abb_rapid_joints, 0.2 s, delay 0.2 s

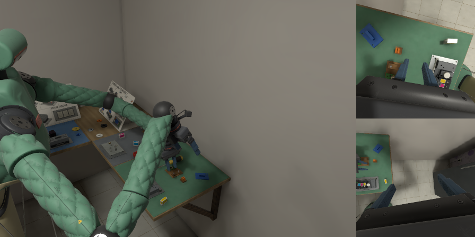R joints 53 62 -35 123 -121 102 19, 724 -409 494, 47 -12 -87, 32 -90 30, 110. L joints 64 22 -83 89 -115 71 -10, 796 -93 132, 11 -25 -96, -97 -23 -5, 35. Torso joints 876. Base. Camera 285 -1253 1177, 37 79 -49, 92 -40 4
T_ROB_R: MoveAbsJ [52.7,61.8,-34.7,122.8,-121.1,102.2,18.9], vmax, fine, tool0;
T_ROB_R: g_MoveTo 110.0;
T_ROB_L: MoveAbsJ [63.8,21.6,-82.6,89.5,-114.8,71.2,-10.4], vmax, fine, tool0;
T_ROB_L: g_MoveTo 35.3;
Set_torso [875.8];
Set_base [0.0,0.0,0.0];

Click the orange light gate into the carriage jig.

T_ROB_R: MoveAbsJ [52.7,61.8,-34.7,122.9,-121.1,102.2,18.9], vmax, fine, tool0;
T_ROB_L: MoveAbsJ [64.0,16.0,-81.4,73.1,-109.2,69.1,-21.7], vmax, fine, tool0;
